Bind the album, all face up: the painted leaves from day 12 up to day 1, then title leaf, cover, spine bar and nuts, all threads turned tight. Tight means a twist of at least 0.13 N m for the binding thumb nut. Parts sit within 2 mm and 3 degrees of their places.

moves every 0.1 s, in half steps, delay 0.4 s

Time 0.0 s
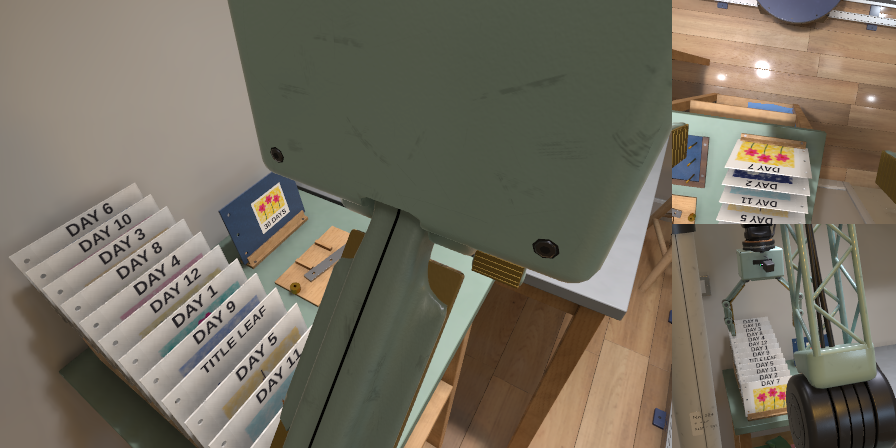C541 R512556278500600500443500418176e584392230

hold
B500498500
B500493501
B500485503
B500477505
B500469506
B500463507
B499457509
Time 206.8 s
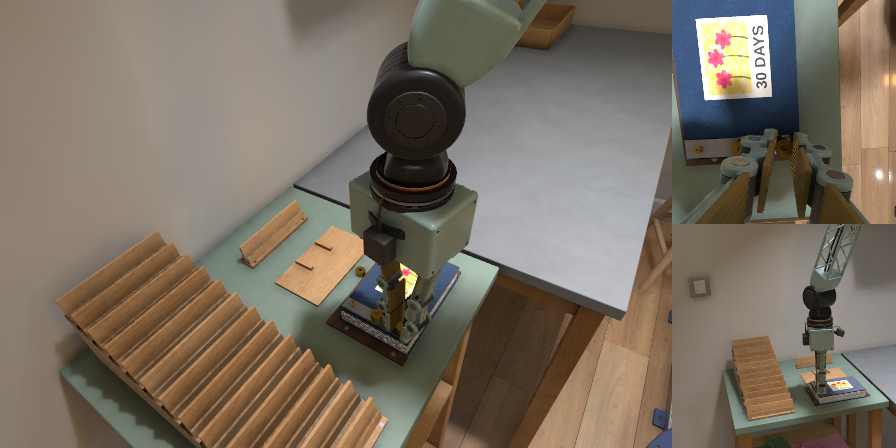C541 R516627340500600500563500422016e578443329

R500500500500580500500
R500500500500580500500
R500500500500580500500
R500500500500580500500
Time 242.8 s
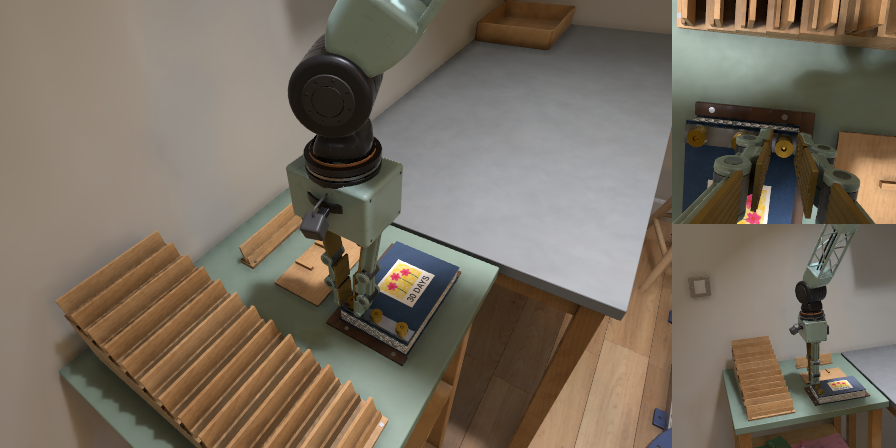C541 R498627352500600500416500554025e572452336

R500500500500420500500
R500500500500420500500
R500500500500418500500
R500500500500418500500
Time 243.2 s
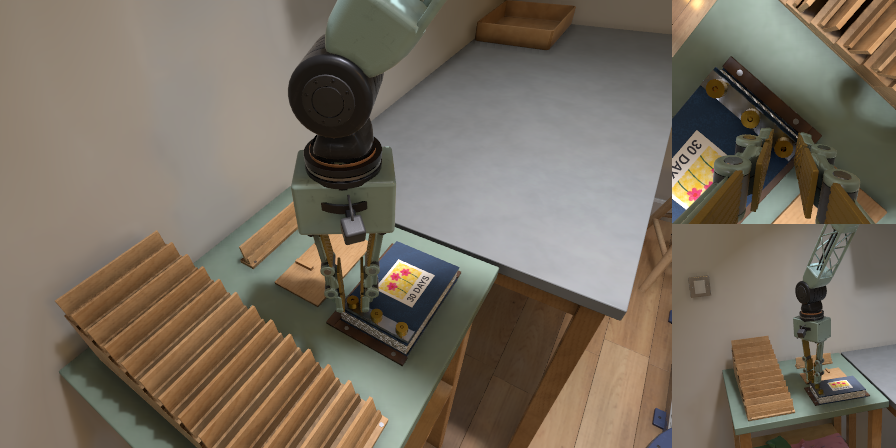C541 R498627353500600500401500488025e572452336

R500500500500420500500
R500500500500420500500
R500500500500420500500
R500500500500420500500
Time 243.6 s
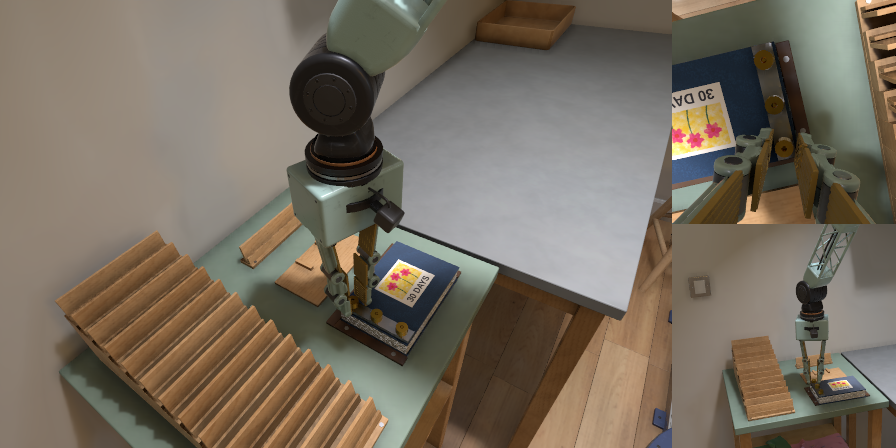C541 R498627352500600500421500438025e572452336

R500500500502420501500
R500500500502420501500
R500500500501418498500
R500500500501420498500
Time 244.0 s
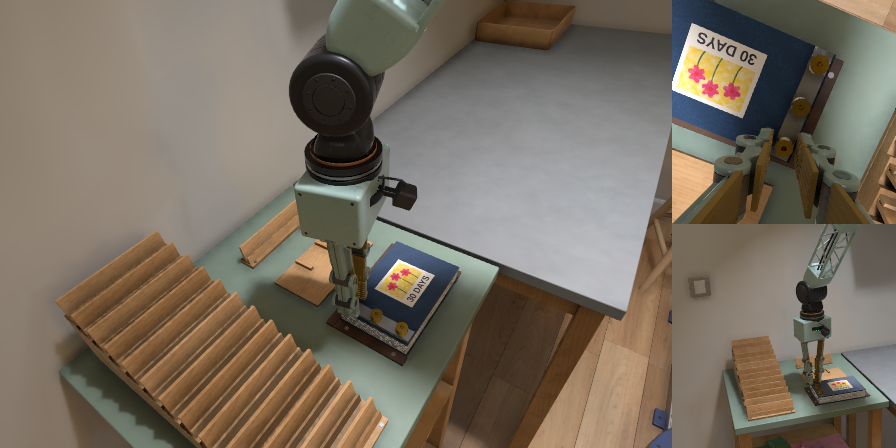C541 R498627352500600500471500404025e572452336

R500502500500420500500
R500500500500418500500
R500500500500418500500
R500500500500420500500
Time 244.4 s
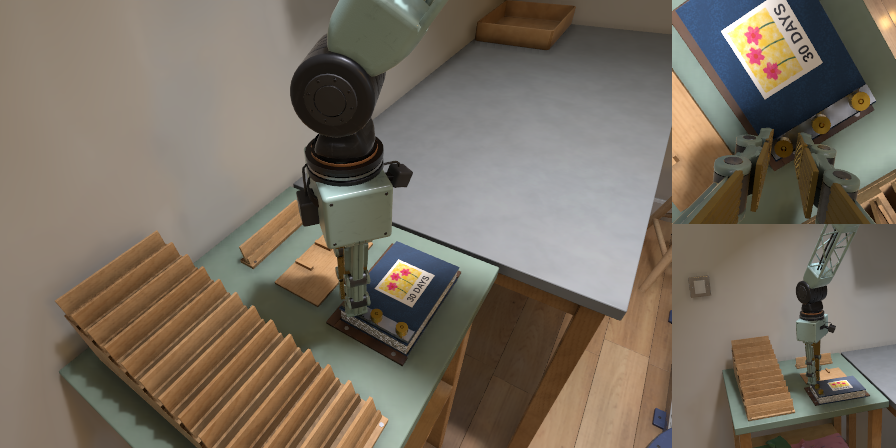C541 R498627353500600500532500405025e572452336

R500500500500420500500
R500500500500420500500
R500500500500420500500
R500500500500420500500
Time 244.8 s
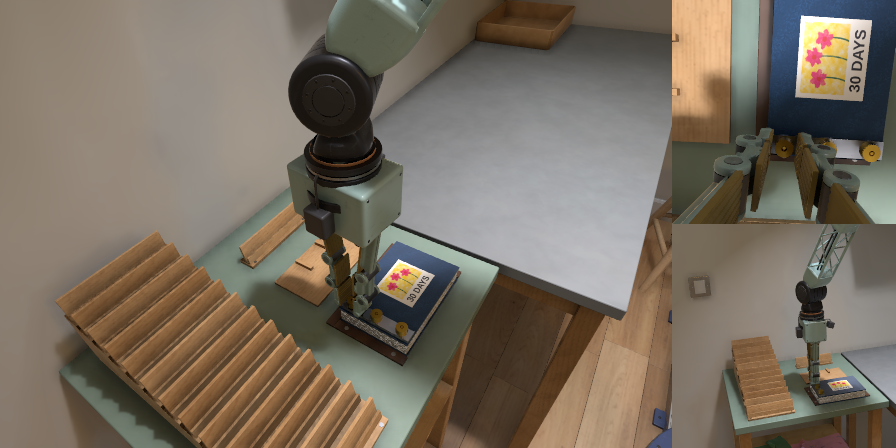C541 R498627352500600500581500442025e572452336

R500500500500418500500
R500500500500418500500
R500500500500420500500
R500500500500420500500
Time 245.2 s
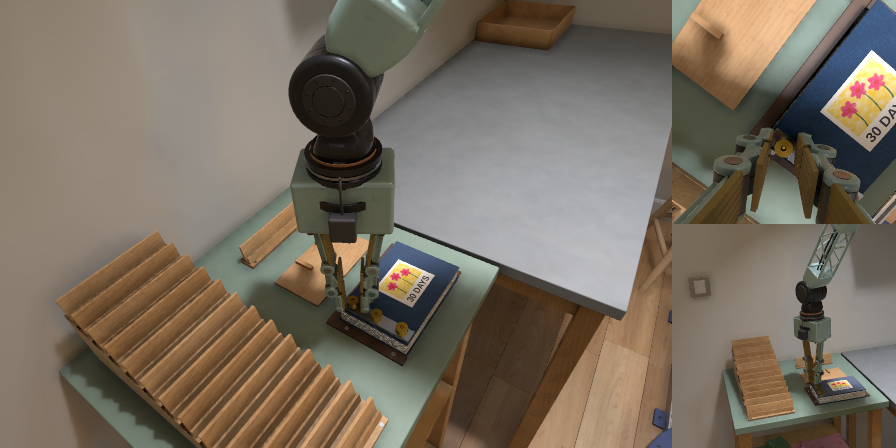C541 R498627352500600500600500506025e572452336

R500500500500420500500
R500500500500430500475
R500500500500488500500
R500500500500550500500
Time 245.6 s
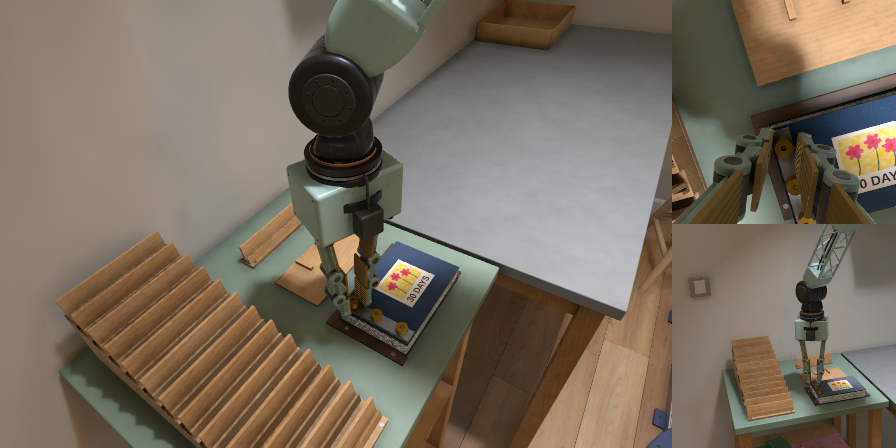C541 R498627352500600500577500563025e572452336

R500500500500578500500
R500500500500582500500
R500500500500582500500
R500500500500582500500
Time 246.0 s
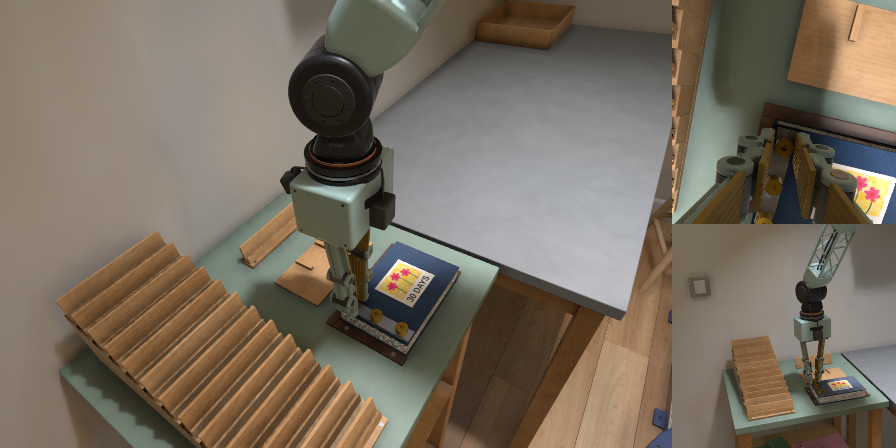C541 R498627352500600500553500585018e572452336

R500500500500580500500
R500500500500580500500
R500500500500580500500
R500500500500580500500
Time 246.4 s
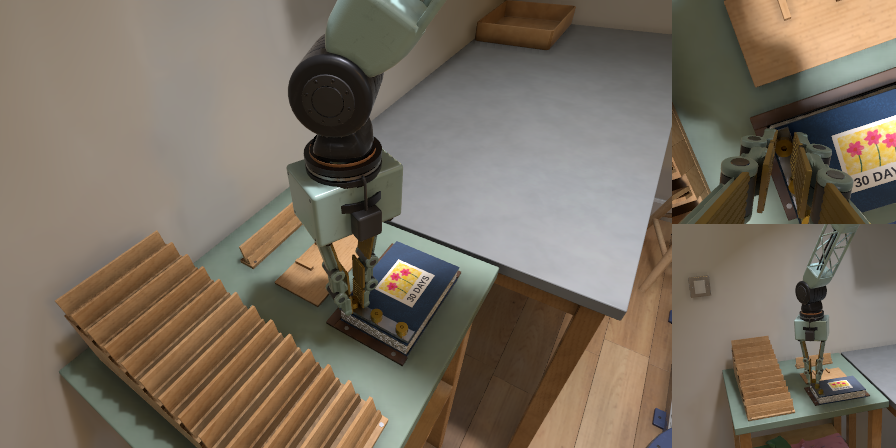C541 R498627352500600500592500540017e572452336

R500500500500580500500
R500500500500582500500
R500500500500582500500
R500500500500580500500
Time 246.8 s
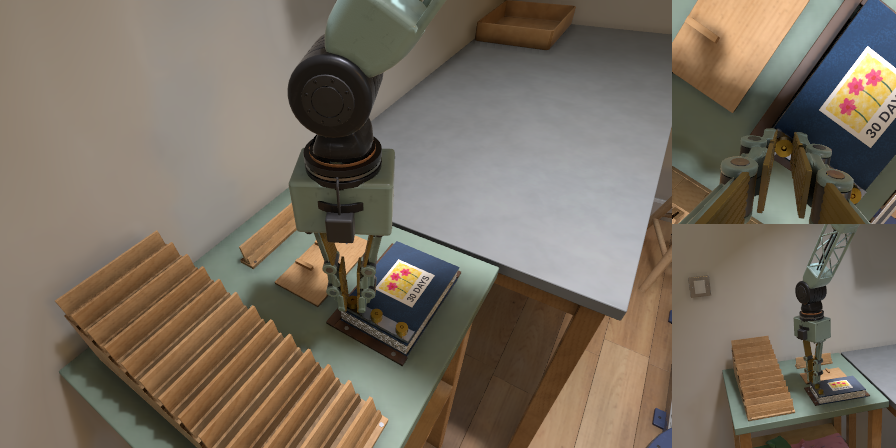C541 R498627352500600500598500479017e572453336

R500500500500580500500
R500500500500580500500
R500500500500582500500
R500500500500580500500
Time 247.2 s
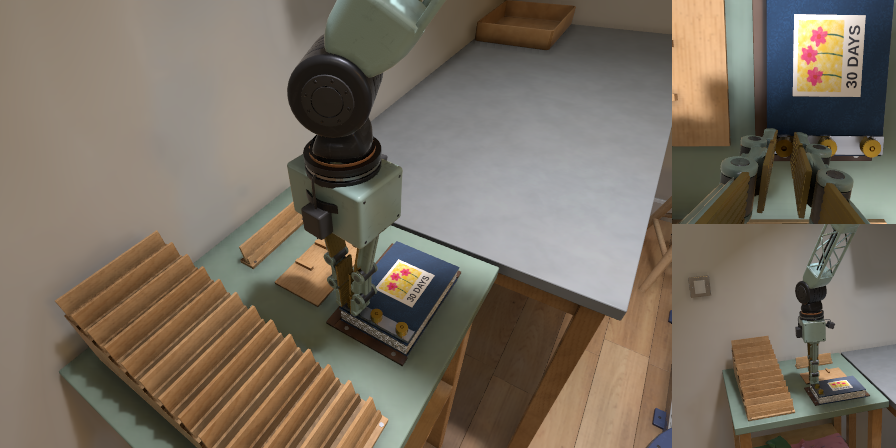C541 R498627352500600500568500426017e572453336

R500500500500580500500
R500500500500582500500
R500500500500582500500
R500500500500580500500
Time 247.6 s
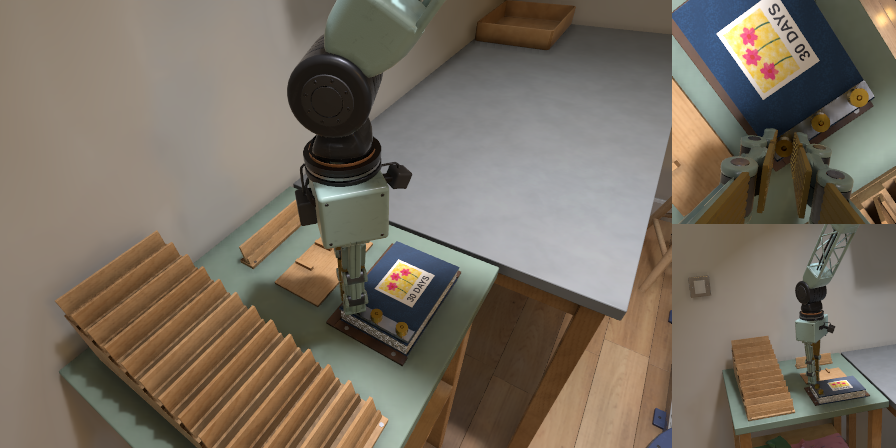C541 R498628352500600500513500401017e572453336

R500500500500580500500
R500500500500580500500
R500500500500580500500
R500500500500580500500
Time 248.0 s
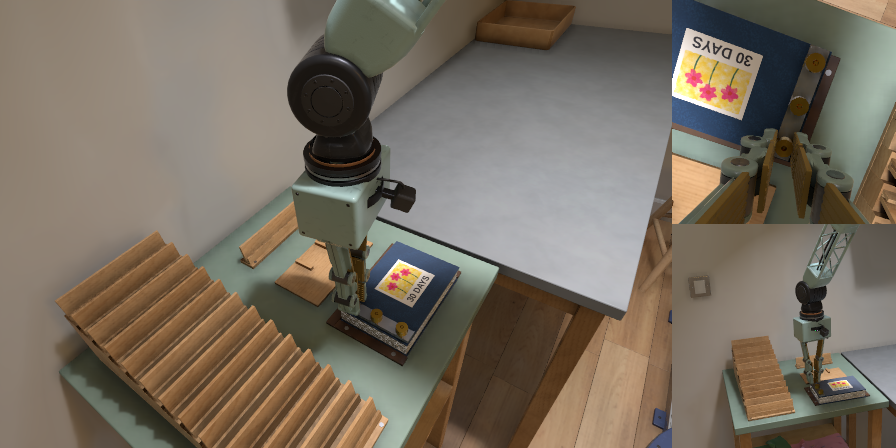C541 R498628353500600500453500412017e572453336

R500500500500582500500
R500500500500580500500
R500500500500580500500
R500500500500582500500
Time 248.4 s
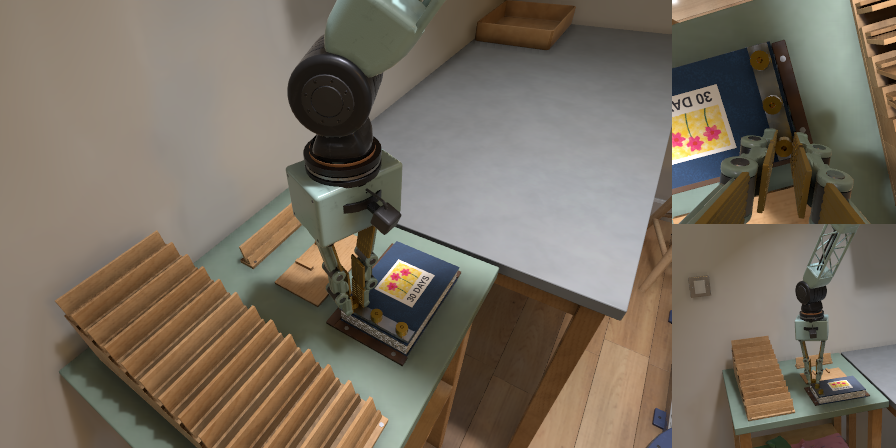C541 R498628353500600500411500455017e572453336

R500500500500580500500
R500500500500580500500
R500500500500580500500
R500500500500580500500
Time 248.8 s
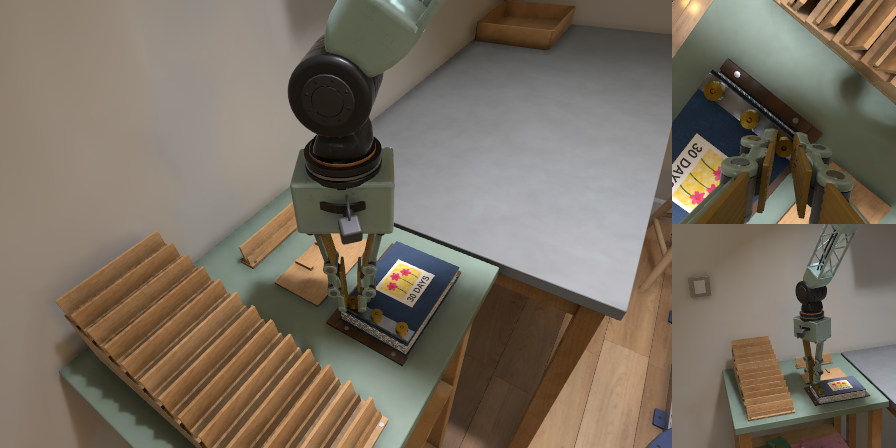C541 R498628353500600500401500515017e572453336

R500500500500582500500
R500500500500582500500
R500502500500580500500
R500502500500570500500
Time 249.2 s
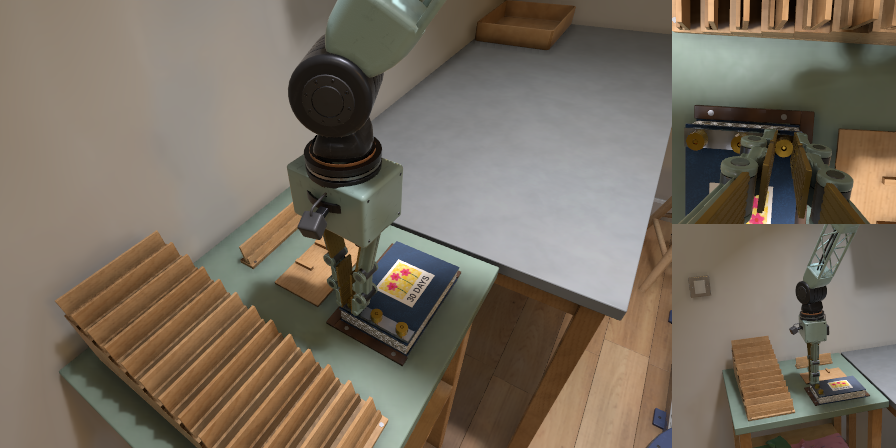C541 R498628353500600500428500569017e572453336

R500500500500540500500
hold
hold
R500500500500466500510
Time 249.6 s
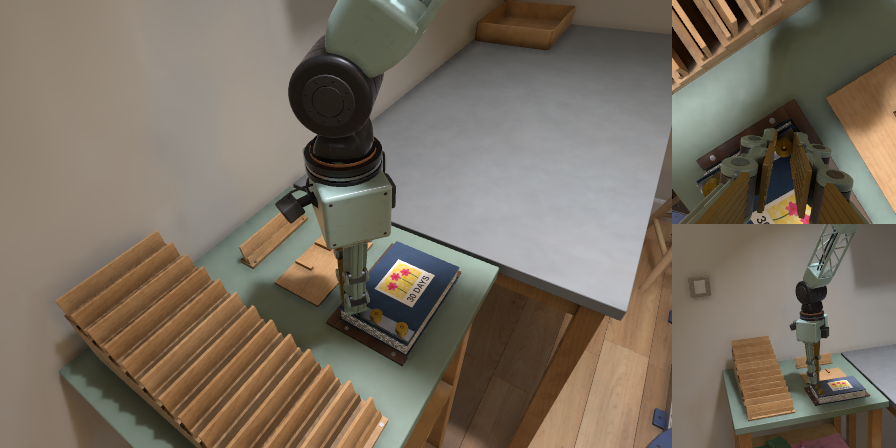C541 R498628353500600500482500598016e572453336

R500500500500432500508
R500500500500418500500
R500500500500418500500
R500500500500420500500
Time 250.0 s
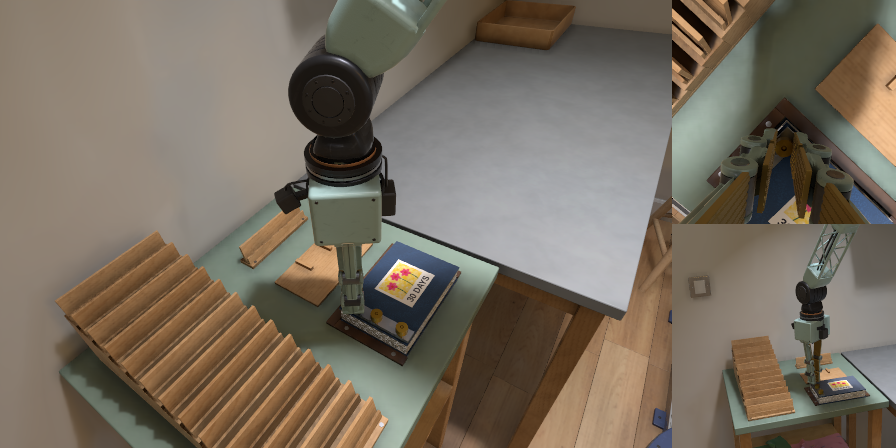C541 R498628353500600500499500600017e572453336

R500498500500420500500
R500498500500420500500
R500498500500418500500
R500500500500418500500
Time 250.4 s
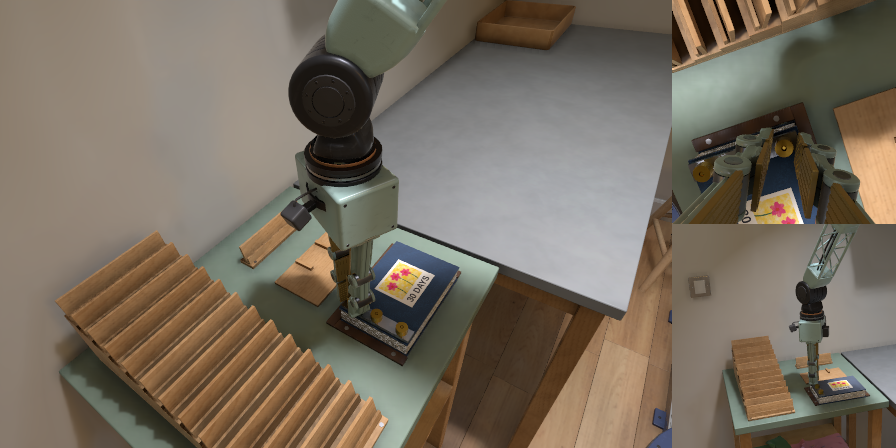C541 R498628353500600500446500584025e572453336

R500500500500420500500
R500500500500420500500
R500500500500420500500
R500498500500420500500
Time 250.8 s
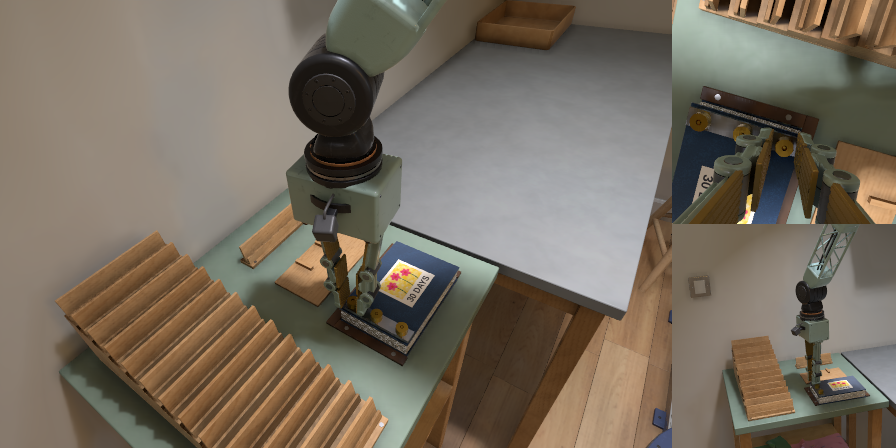C541 R498627352500600500407500538025e572452336

R500498500500418500500
R500500500500420500500
R500500500500420500500
R500500500500420500500
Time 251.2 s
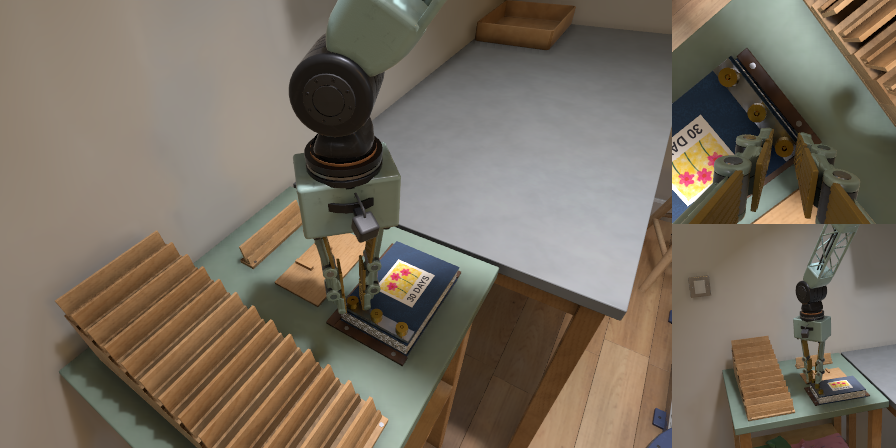C541 R498627352500600500405500470025e573452336

R500500500500418500500
R500500500500418500500
R500500500500420500500
R500500500502420501500
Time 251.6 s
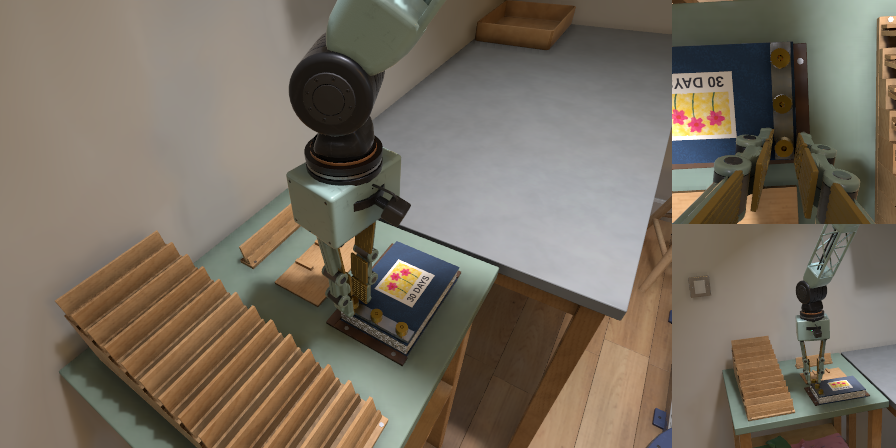C541 R498627352500600500434500425025e573452336

R500500500502420501500
R500500500500420500500
R500500500500420500500
R500500500500420500500
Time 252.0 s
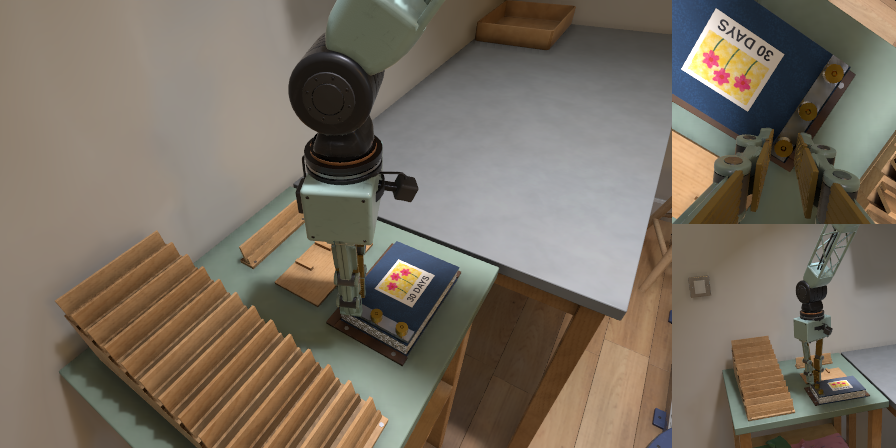C541 R498627352500600500489500401025e573452336

R500500500500420500500
R499500502500420500500
R500500500500420500500
R500500500500418500500
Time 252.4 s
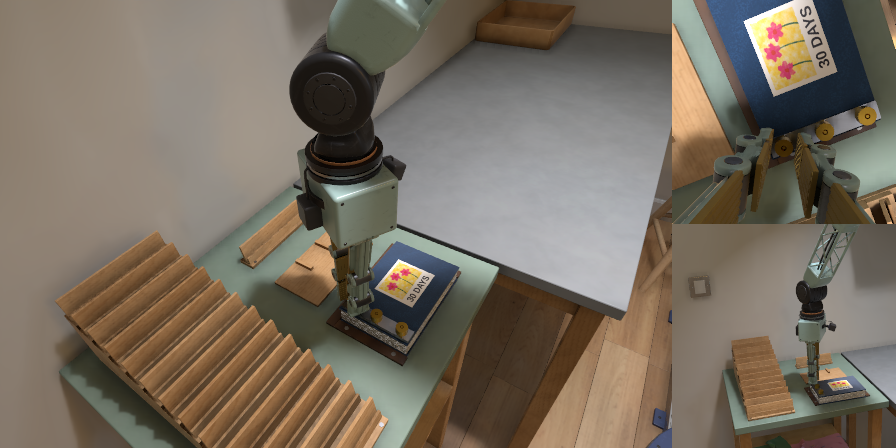C541 R498627353500600500549500413025e573452336

R500500500502418501500
R500500500502420501500
R500500500500420500500
R500500500501420498500
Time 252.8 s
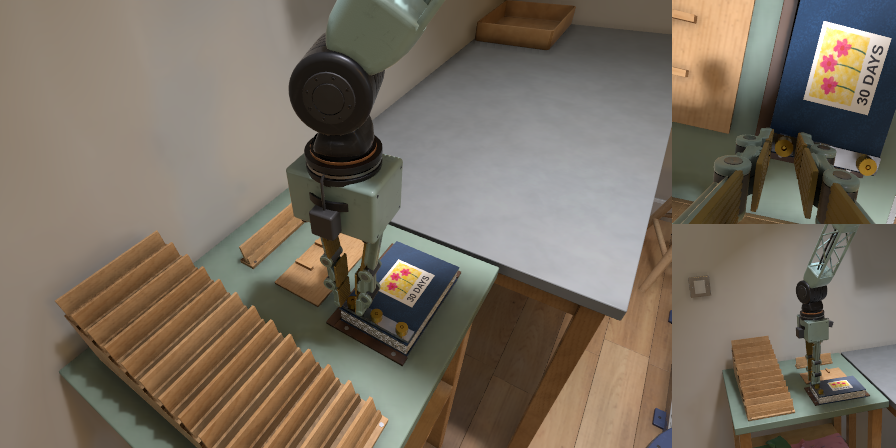C541 R498627352500600500590500457025e573452336

R500500500500420500500
R500500500500420500500
R500500500500420500500
R498500499500420500500
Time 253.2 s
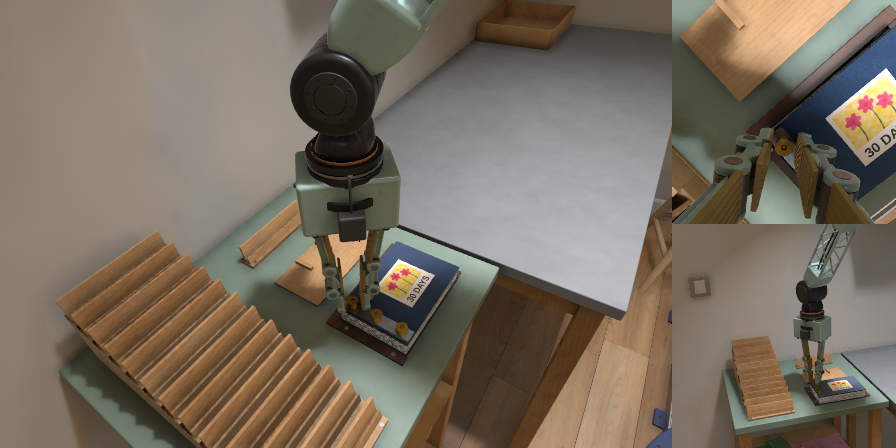C541 R498627352499600500598501518025e573452336

R500500500500440500475
R500502500500502500500
R500500500500558500500
R500498500500580500500
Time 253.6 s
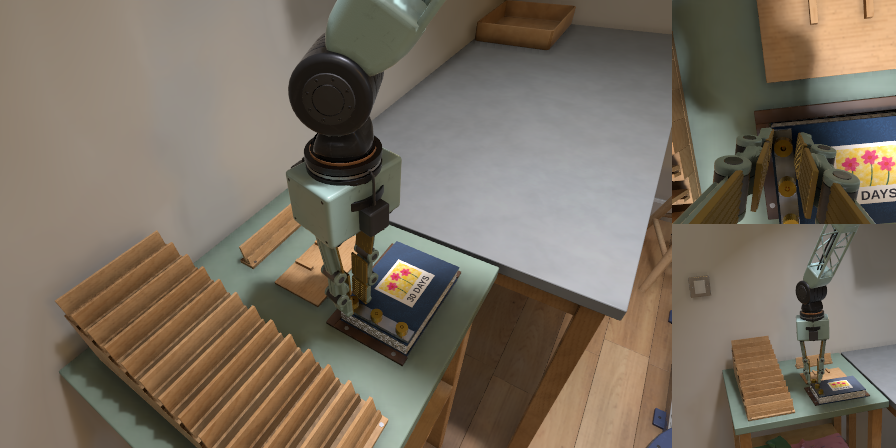C541 R498627353500600500570500571025e573452336

R500498500500582500500
R500498500500582500500
R500498500500580500500
R500498500500580500500
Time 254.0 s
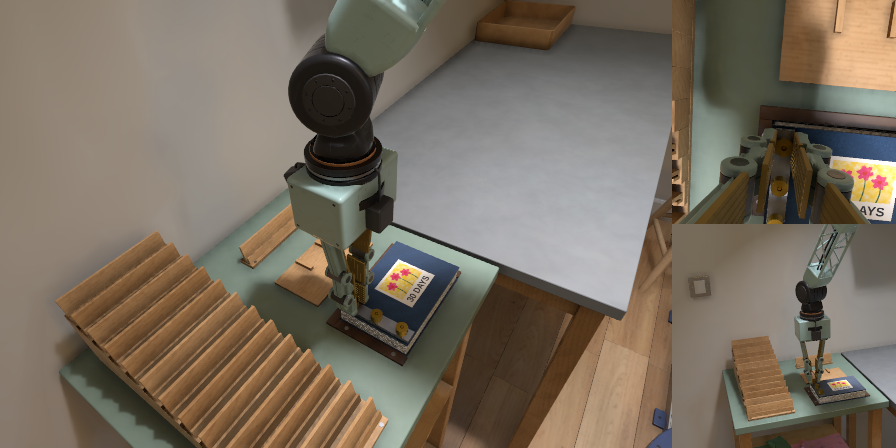C541 R498627352500600500567500574017e572452336

R500498500500580500500
R500498500500580500500
R500498500500582500500
R500500500500582500500
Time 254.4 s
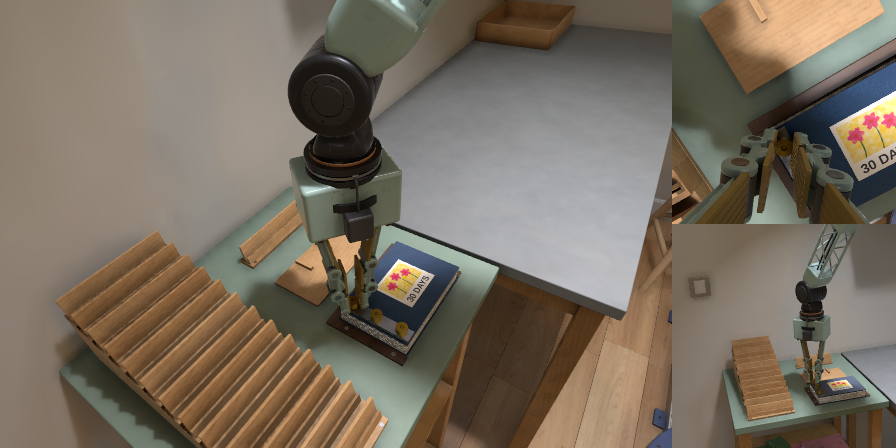C541 R498627352500600500598500522016e572452336

R500498500500580500500
R500498500500580500500
R500500500500580500500
R500500500500580500500
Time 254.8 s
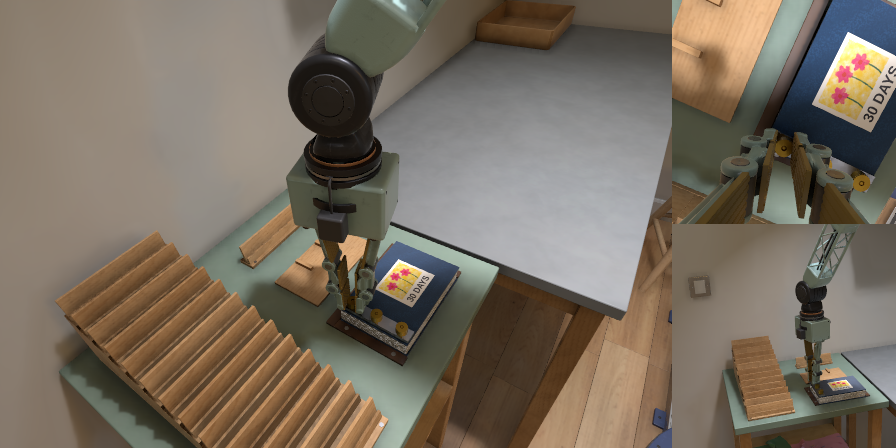C541 R498627352500600500592500461016e572452336

R500500500500582500500
R500500500500582500500
R500500500500580500500
R500500500500580500500
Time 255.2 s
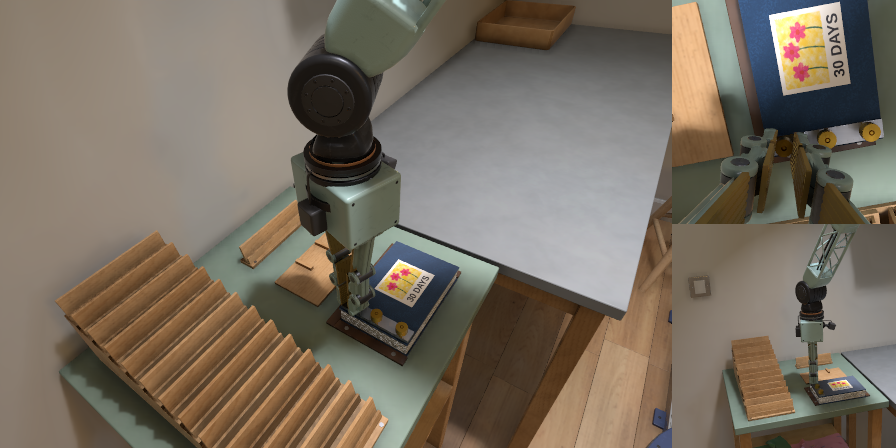C541 R498627352500600500553500415016e572453336

R500500500500582500500
R500500500500580500500
R500500500500580500500
R500500500500580500500
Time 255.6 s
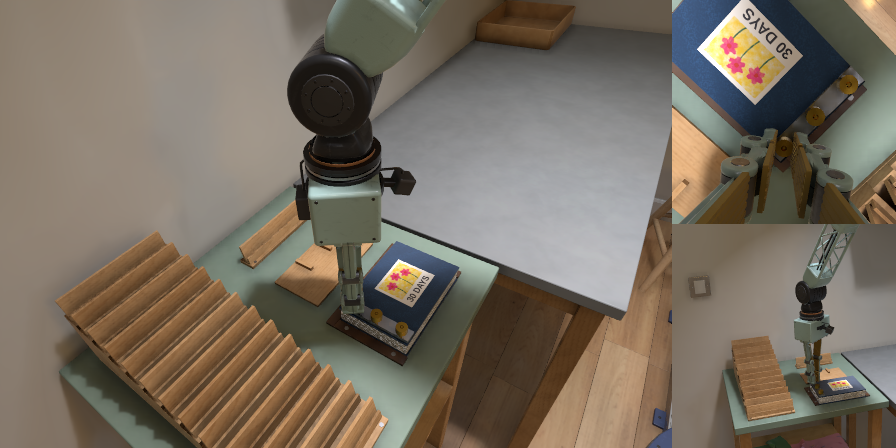C541 R498627353500600500494500400016e572453336

R500500500500580500500
R500500500500580500500
R500500500500582500500
R500500500500582500500
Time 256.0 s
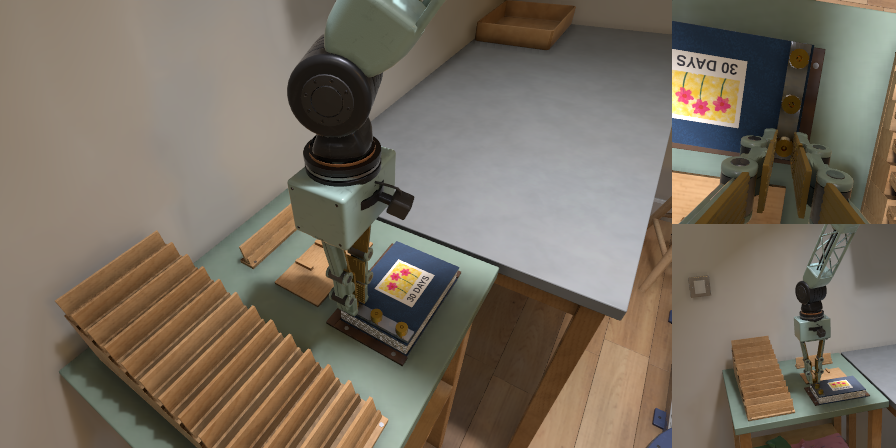C541 R498627353500600500437500422016e572453336

R500500500500580500500
R500500500500580500500
R500500500500582500500
R500500500500582500500
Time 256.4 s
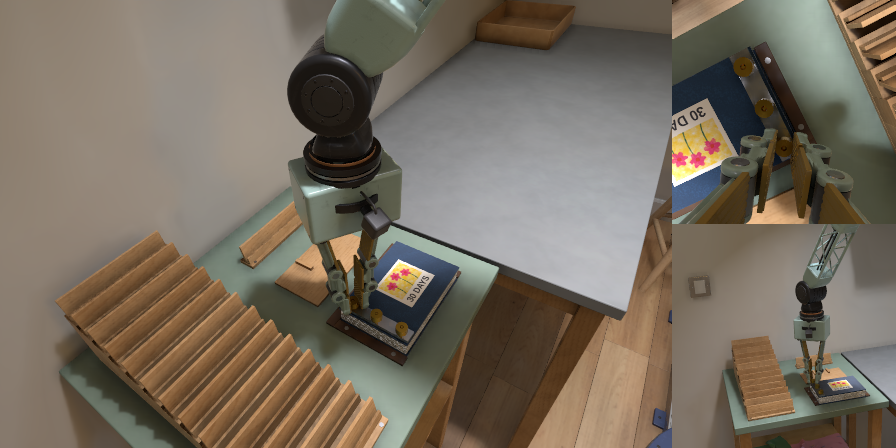C541 R498627353500600500404500473016e572453336

R500500500500580500500
R500500500500580500500
R500500500500580500500
R500500500500582500500
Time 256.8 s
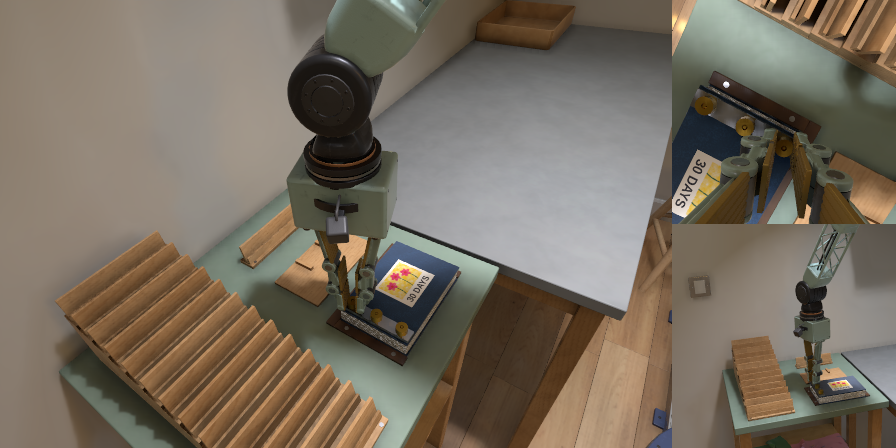C541 R498628353500600500406500534016e572453336

R500500500500580500500
R500500500500580500500
R500500500500566500500
R500500500500534500500
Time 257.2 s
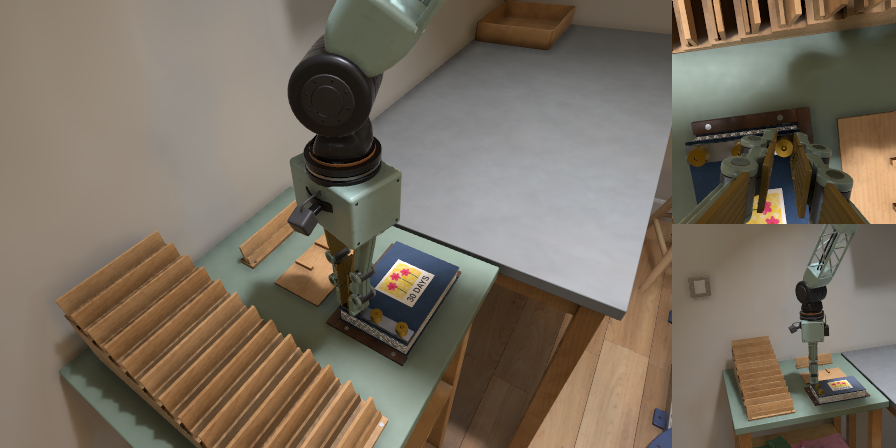C541 R498628353500600500443500582016e572453336

hold
hold
R500500500500464500510
R500500500500430500508
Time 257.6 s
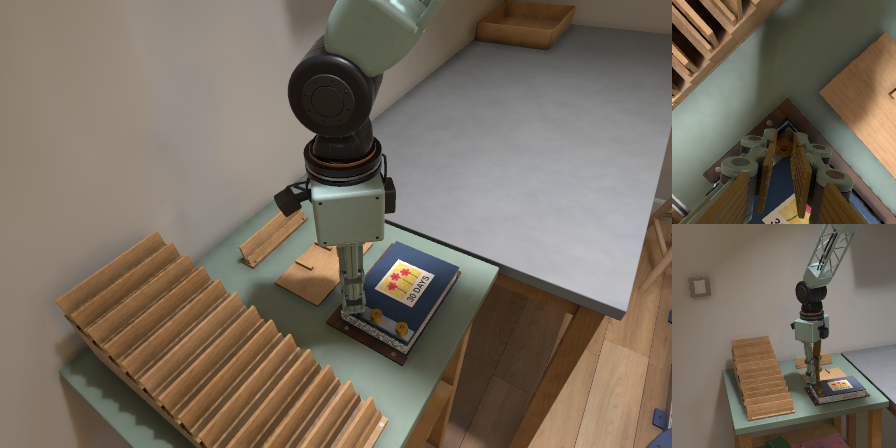C541 R498628353500600500496500600016e572453336

R500500500500418500500
R500498500500420500500
R500498500500420500500
R500500500500420500500
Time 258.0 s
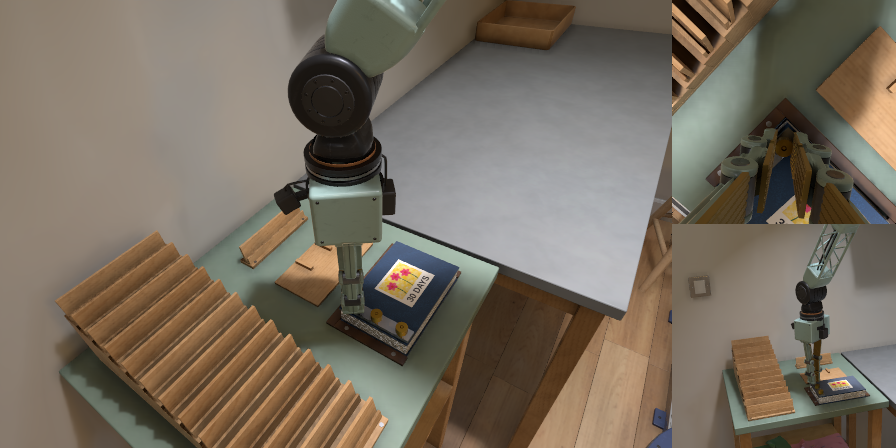C541 R498628353500600500490500599016e572453336

R500500500500418500500
R500500500500420500500
R500498500500420500500
R500500500500420500500
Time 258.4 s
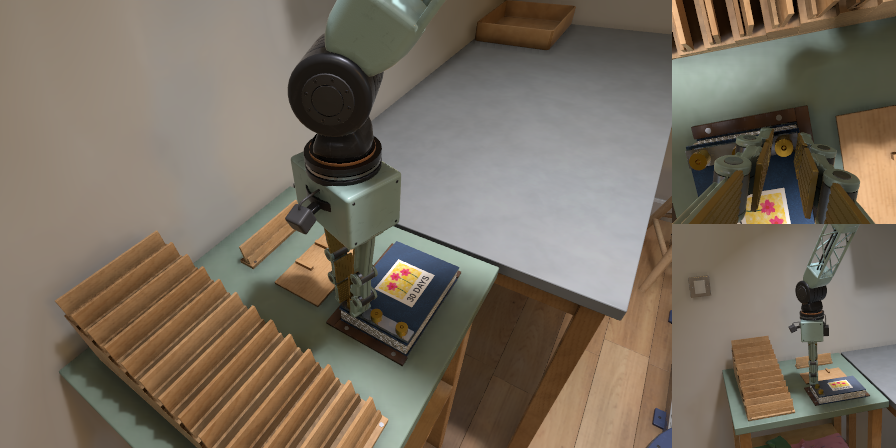C541 R498627353500600500434500575025e572452336

R500500500500420500500
R500500500500420500500
R500500500500420500500
R500500500500420500500
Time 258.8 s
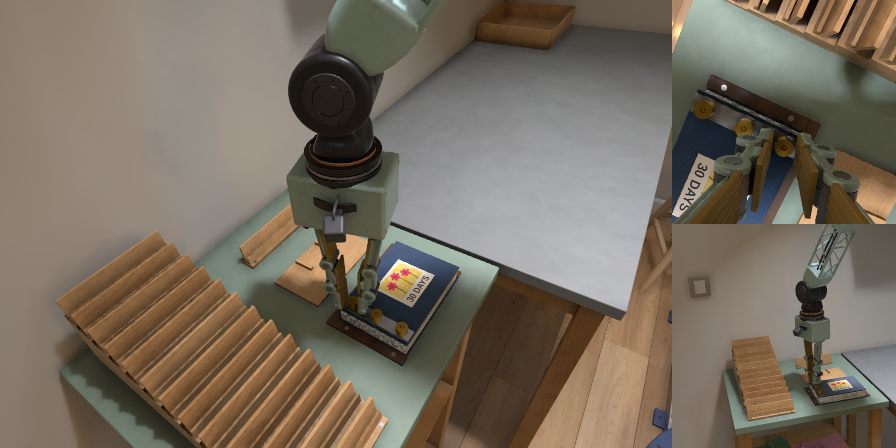C541 R498627353500600500403500523025e572452336

R500500500500420500500
R500500500500418500500
R500500500500418500500
R500500500500420500500
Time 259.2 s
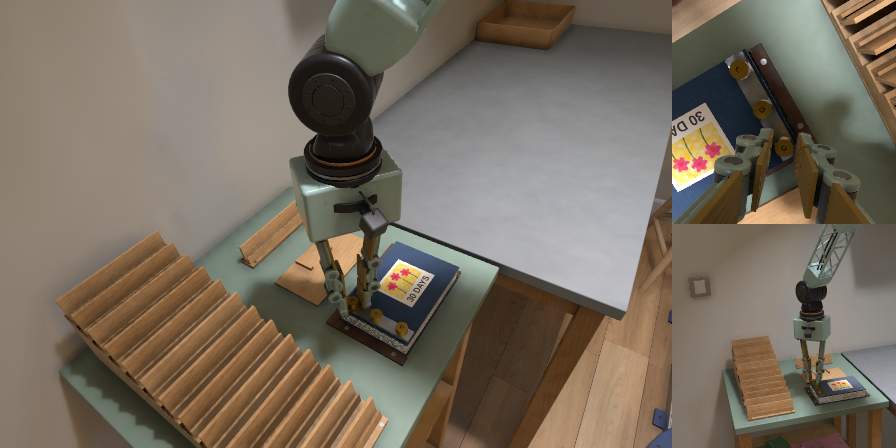C541 R498627352500600500407500463025e572452336

R500500500500420500500
R500500500500420500500
R500500500500420500500
R500500500502420501500
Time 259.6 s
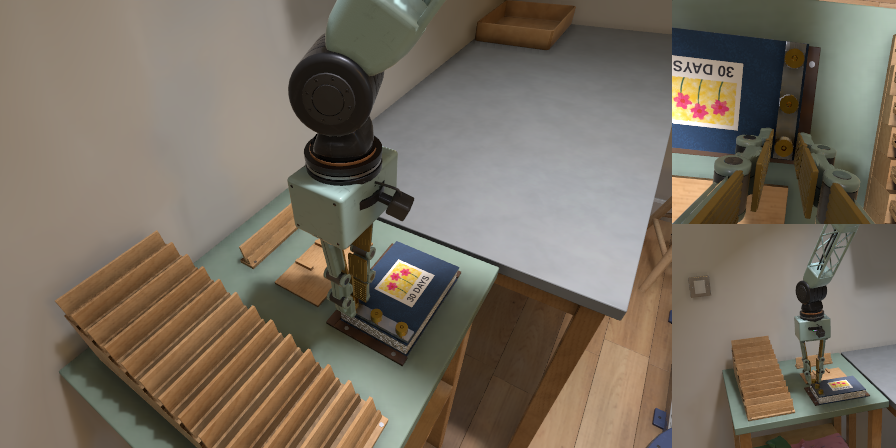C541 R498627352500600500446500416025e572452336

R500500500502418501500
R500500500500418500500
R500500500500420500500
R500500500500420500500
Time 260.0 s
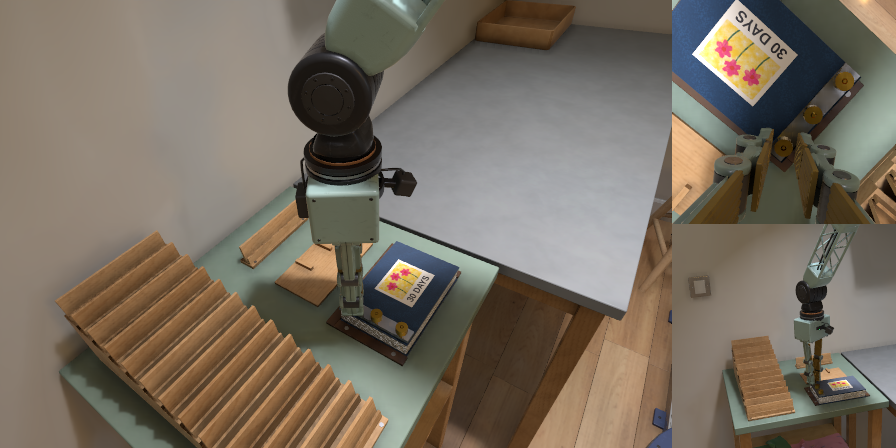C541 R498627352500600500504500400025e572452336

R500498500500420500500
R500500500500420500500
R500500500500420500500
R500500500500418500500
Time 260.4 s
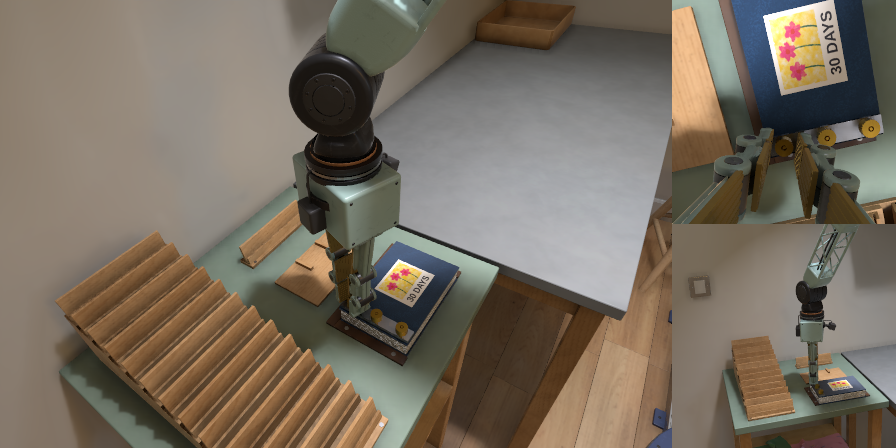C541 R498627353500600500561500421025e573452336

R500500500500420500500
R500500500502420501500
R500500500502418501500
R500500500500420500500
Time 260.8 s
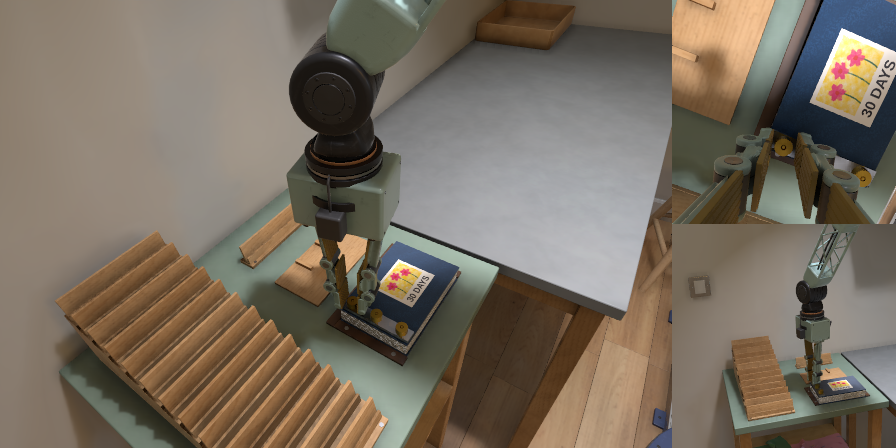C541 R498627352500600500596500471025e573452336

R500500500500420500500
R500500500500420500500
R500500500500420500500
R500500500500440500475
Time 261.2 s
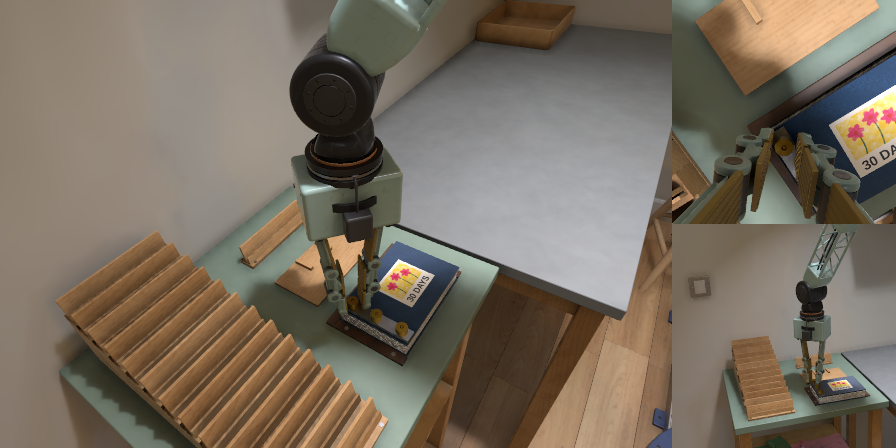C541 R498627352499600500592501539025e573452336

R500500500500500500500
R500500500500556500500
R500500500500580500500
R500500500500584500500
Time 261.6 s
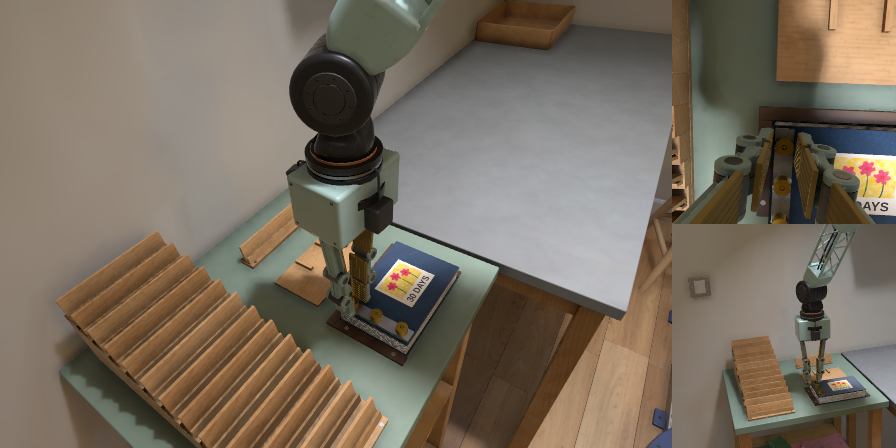C541 R498627352500600500559500581025e573452336

R500500500500582500500
R500500500500580500500
R500500500500582500500
R500500500500582500500
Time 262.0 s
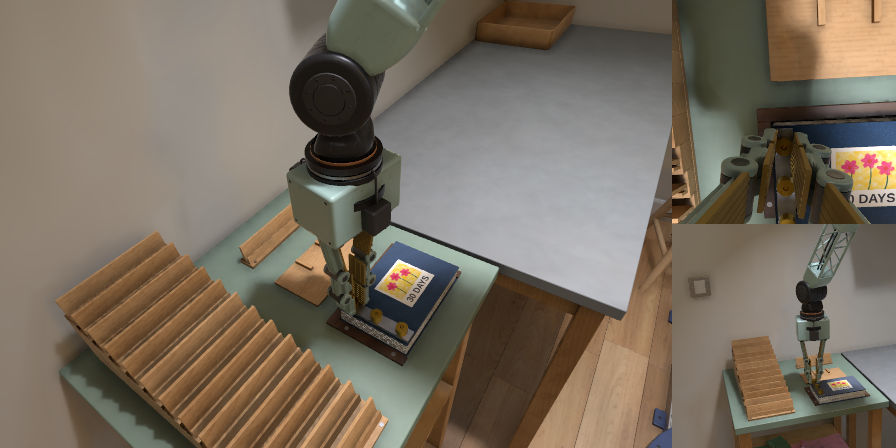C541 R498627352499600500577500564016e573452336

R500500500500580500500
R500500500500580500500
R502500501500580500500
R502500501500580500500
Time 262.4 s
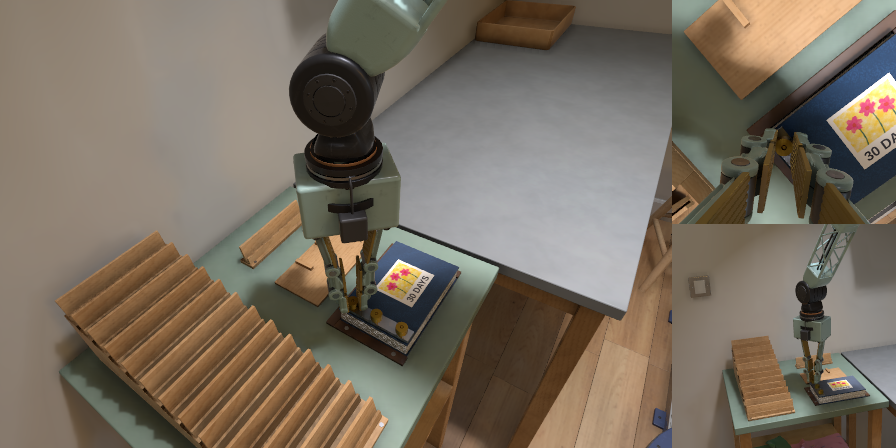C541 R498627352500600500600500506016e572452335

R500500500499582502500
R500500500499582502500
R500500500498580499500
R500500500498580499500
